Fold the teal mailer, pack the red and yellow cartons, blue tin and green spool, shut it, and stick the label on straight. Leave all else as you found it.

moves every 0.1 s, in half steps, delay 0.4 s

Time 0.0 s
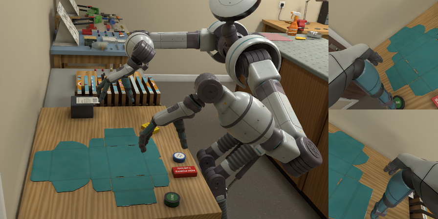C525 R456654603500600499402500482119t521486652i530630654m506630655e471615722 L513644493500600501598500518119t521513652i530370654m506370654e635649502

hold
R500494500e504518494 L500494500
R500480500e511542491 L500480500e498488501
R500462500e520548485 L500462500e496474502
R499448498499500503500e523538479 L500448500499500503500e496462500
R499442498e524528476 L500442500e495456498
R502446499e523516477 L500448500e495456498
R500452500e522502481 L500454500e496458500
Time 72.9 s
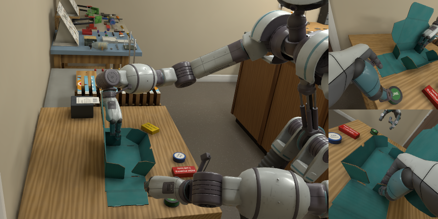C525 R461683568506600501521500402000t521547652i525563655m509556578e534639662 L516673469505573569600495498049t521490653i521395655m508446593e652627430

Li504491498m500443523
hold
Lm500484499
hold
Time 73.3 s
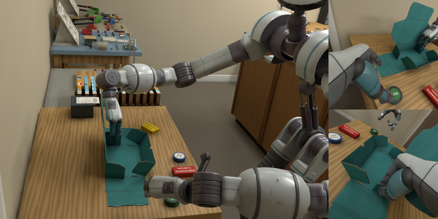C525 R461683568506600501521500402000t521547652i525563655m509556578e534639662 L516673469505573569600495498076t521503654i525379655m506434632e652627430

hold
Lm500498500
hold
hold
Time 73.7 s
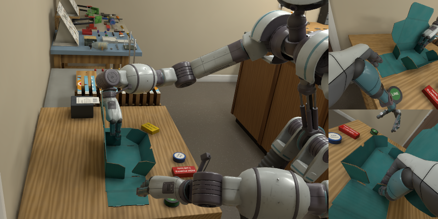C525 R462683568506600501521500402000t521547652i525563655m509556578e534639662 L516673469505573569600495498119t521513652i529372654m506376655e652627430

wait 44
L497504499t500496501i501500500m500501500
L493514499t500492501i501503500m500504500
L488522499500502500500t500492501i500506500m500508500
R501522502498498496500 L485528500498502501500t500494500i500507499m500510500
R501522506496498495500 L484528498498502501500t500495500i500506499m500505500
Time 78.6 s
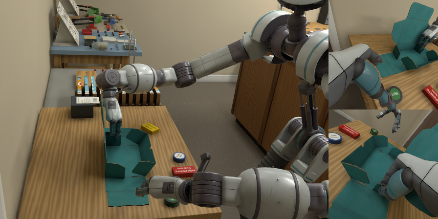C525 R462683568506600501521500402000t521547652i525564655m509556578e534639662 L516673469505573569600495498119t521513652i529372654m506370654e652627430

R500522511491500495500 L486528498t500496500i500501499m500505500
R498522516487500495500 L488526497500502500500t500499500i500501500m500501500
R497522519485498496500 L491518500t500495500i500503500m500503500
R498522521484498494500 Lt500499500i500501500
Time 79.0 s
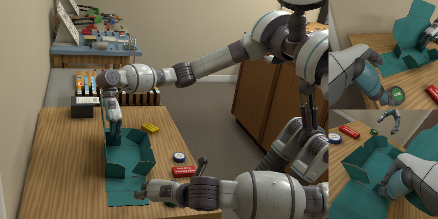C525 R461683568507600500521498402000t522547652i525564655m509556578e534639662 L514678469505573568600496497103t521504653i530382655m506379654e650629431

R498522521484500494500 L498502501497500499500m500502500
R497522519487500495500 L498502501
R499522513492500497500 Le500494496
hold
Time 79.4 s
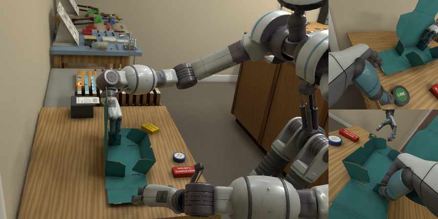C525 R461683570508599490521488403000t521548652i525564655m509556578e536641664 L512681469506573568600496496096t521499653i530384655m506382654e648633433

hold
hold
hold
hold
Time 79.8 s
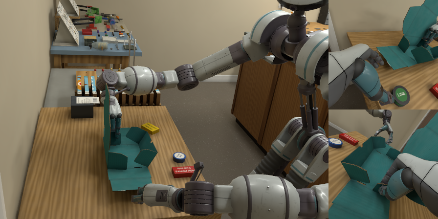C525 R461683572511598481520479404000t521549652i525565655m509556578e538643666 L512681469506574567600495496096t521500653i530384655m506383654e648632433

hold
hold
R500520504499498498500
R500522509495498498500
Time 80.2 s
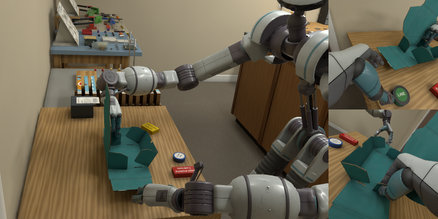C525 R461683572511598481520479404000t521549652i525565655m509556578e538644666 L512681469506574567600496496096t521500653i530384655m506383654e648632433

R499522512492500497500
R497522512492500497500 L498500501
hold
R500520504
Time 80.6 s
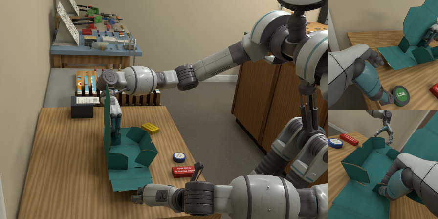C525 R461683572511597480521478405000t521549652i525565655m509556578e538644666 L512681469506574567600496496096t521500653i530384655m506383654e648632433

hold
hold
L508506523500496500500
L517510543500492500500
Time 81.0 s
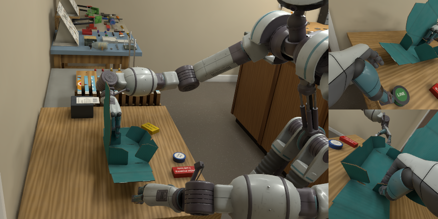C525 R461683574512596475520473406000t521549652i525565655m509556578e540645666 L512681469506574567600496496096t521500653i530384655m506383654e648631432

R500520504 L512512552
L500508546500496500500
R500520500508498499500 L495506533
R502520495513498501500 L494504522
R504520489519496503500
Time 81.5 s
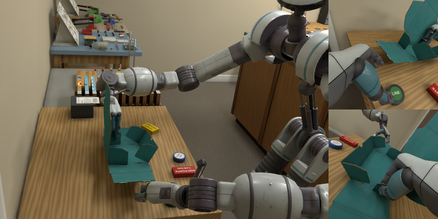C525 R461683574512596475520473406000t521549652i525565655m509556578e540645666 L515682474504574567600496499096t521500653i530384655m506383654e651631432

R505520487521496504500 L495502504
R504520485524496505500 L498496505500498509500
R506520484524496505500 L500490509497494519500
R507522486519496503500 L501480517497490523500
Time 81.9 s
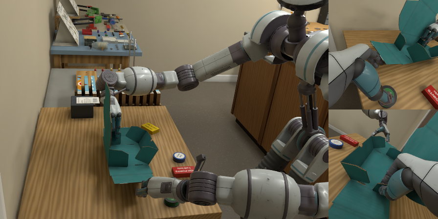C525 R461683573512597479521477405000t521549652i525565655m509556578e539644666 L514683481503574567600496500096t521500653i530384655m506383654e651632432

R506524489513496501500 L498472525498490525500i501500500e534490494
R506524493509498500500 L496470535497490528500
R507524495507498501500 L492474541497488532500
L490480546497486534500
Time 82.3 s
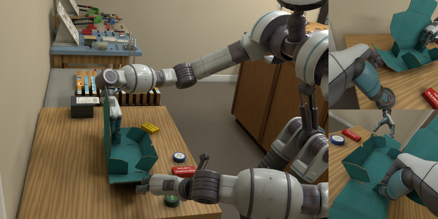C525 R461683572509599492523490403000t521549652i525565655m509556578e536640664 L514682482497574567600502502096t521500653i529384655m506383654e654632432

R505524496506496499500 L490484551497486534500
R504524494508496499500 L487488556497488532500
L485490559497488532500
R503522497507498501500 L483494560497488532500
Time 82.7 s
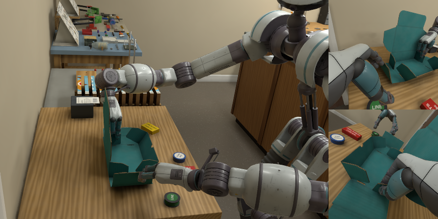C525 R461683570507600498524496403000t521549652i525565655m509556578e535639662 L512675489474573563596525511096t521500653i529385655m506383654e661631432

L482496558496488530500
L480498559495488528500
R503522497508496499500 L481502556495488524500
L488504536498490514500
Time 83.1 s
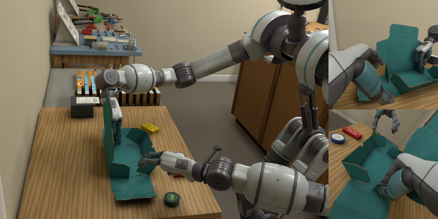C525 R461683570507600499524497403000t521549652i525565655m509556578e534639662 L509672501452566557587547519096t521500653i530384655m506383654e666643439

L492504512
L495504498501500502500
hold
hold
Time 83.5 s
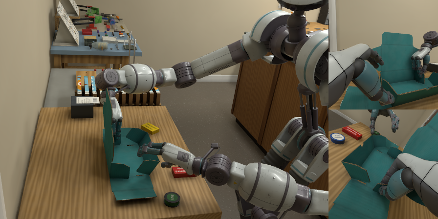C525 R461683570507600499524497403000t521549652i525565655m509556578e534639662 L505671511437558551576561523096t521500653i530384655m506383654e669667462

L512504464510504487500
L527506427519506474500e516412397
L530504410522508471500e517392385
L528508420521508473500e511396401
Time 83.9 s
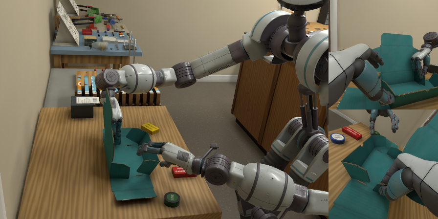C525 R461683570507600499524497403000t521549652i525565655m509556578e534639662 L504671513435557550573564524096t521500653i530384655m506383654e669670467

L523510424517506475500e508410424
L520516428517506475500e511450460
L519516428518506477500e513484490
L520522426521508473500e507496497
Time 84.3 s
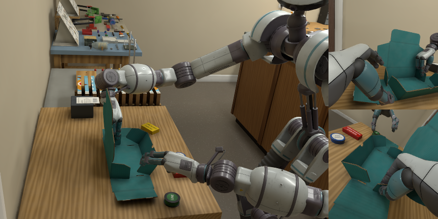C525 R461683570507600499524498403000t520549652i525565655m509556578e534639661 L510672500446559560583548528096t522500653i530384655m506383654e672656451

L518524422522508471500
L512532438523508468500
R502522499 L506540458523508468500
R502522504499498498500 L498544477524508470500
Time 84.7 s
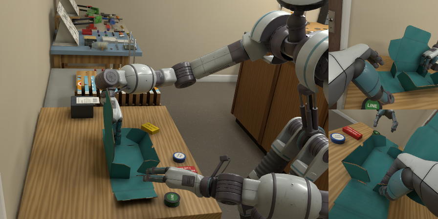C525 R461683570507600500524498403000t520549652i525565655m509556578e534639661 L516674485459559570591529529096t521500653i530384655m506383654e674644442

R500522509491498495500 L496546491522508471500
R498522514484498494500 L495532498513506481500
R497522517482498493500 L496514500503502492500
R497524519482500493500
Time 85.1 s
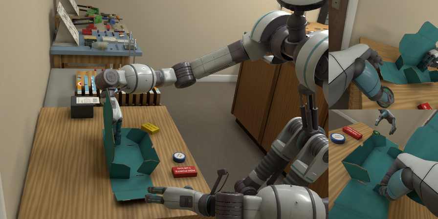C525 R461683570507600499525498403000t521549652i525565655m509556578e534639661 L520681474476553582597504526096t521500653i530384655m506383654e672643440

R497524519482500493500e513512510
R498524514
R500524509497498497500
hold
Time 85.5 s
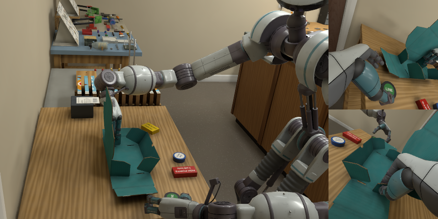C525 R461683571511599487525484404000t521549652i525565655m509556578e536641663 L520685474485547587597491522096t521500653i530384655m506383654e666645441

hold
R502522504502500499500 L493502523
L488502547
L486504558
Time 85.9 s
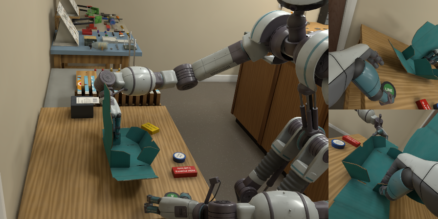C525 R461684572513597479524476406000t520549652i525565655m509556578e537642664 L520685474484548586597491522096t521500653i530384655m506383654e666645441

L485502555e491502500
L487502554
L489502549
R504522500509500500500 L491500534
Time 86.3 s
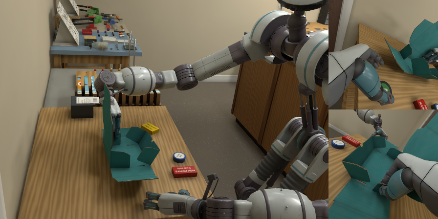C525 R461684572513597479524476406000t520549652i525565655m509556578e537642664 L518686480485548586597491522096t521500653i530384655m506383654e666645441

R505522496514500502500 L492498521
R506520493517498503500 L495494513497498503500
R506520493518498505500 L497492512493496510500
R505520491518500505500 L496484515486494517500
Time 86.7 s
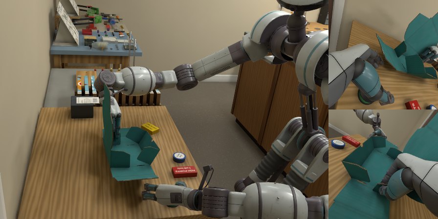C525 R461684572513597479524477406000t520549652i525565655m509556578e537643664 L516686490484548586597491522096t521500653i530384655m506383654e664646442

R505520491519500503500 L494478520480492524500
R508522488519498503500 L492476527478492529500
R510524487519498505500 L491480530478492529500i501499500
R509524490 L490480533478492529500
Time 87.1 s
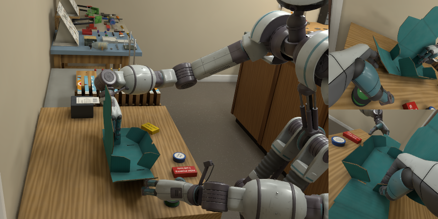C525 R461683571510599490525488404000t520549652i525565655m509556578e536641663 L515684493481550584597496525096t521500653i530384655m506383654e664646442

L488482538478492529500i501499500
R504520498504498500500 L485484541480492529500
L484486544480492529500i501499500
L484492542478492529500
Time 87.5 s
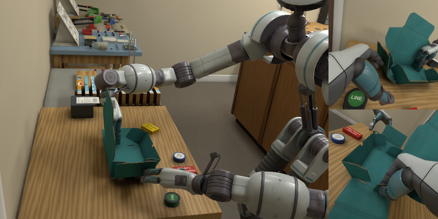C525 R461684570507600500524498403000t520548652i525564655m509556578e534639662 L513680498465558573594519529096t521500653i529384655m506383654e668646441

L482496543478490529500
L481500546478490529500i501500500
L481502546481492526500
L485502531487494515500
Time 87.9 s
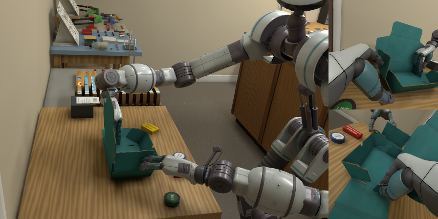C525 R461684570507600500524499403000t520549652i525564655m509556578e534639662 L510676506449560561585543530096t521500653i530384655m506383654e671657452

hold
L498504501498500501500
hold
hold
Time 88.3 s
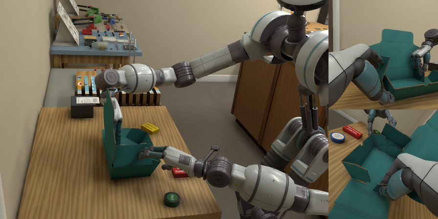C525 R461684570507600500524499403000t520549652i525564655m509556578e534639662 L506675514434557549573562527097t521500653i530383654m506383654e672673472

L497502499
Li500502500
L498502505500496500500
L497500512496484502500i500502501e512548595
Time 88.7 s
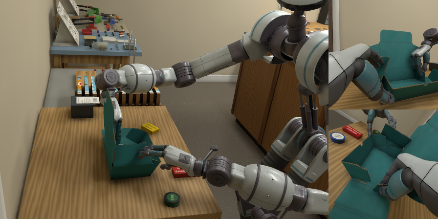C525 R461684569507600500524499403000t520549652i525564655m509556578e534639662 L506675515433557547572564526097t521500653i530383654m506383654e672675475

L497500519494474501500e513566647
L495496518491472500500e505564670
L490496511493474494500e490552662
L480494504497482488500e469532608
L468494497499490483500e451514542
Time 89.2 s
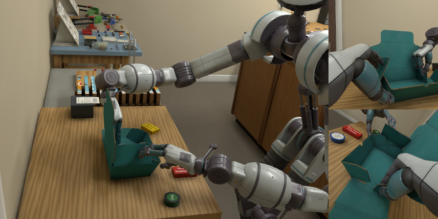C525 R461684569507600500524499403000t520548652i525564655m509556578e534639662 L505675516429557542570565531096t521500653i530384655m506383654e673679483

L462492493500496480500i500500499e443504504
L462494493500498480500e440502494
L463496495497500484500i500499499
L464496494496502486500i500499500
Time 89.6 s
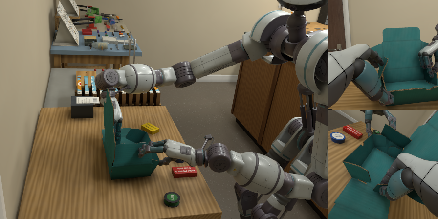C525 R461684570507600501525499403000t520549652i525564655m509556578e534638661 L504674518426561530568563538096t521500653i530385655m506383654e671690512

L476498495
hold
Lt500497501
Lt500496501
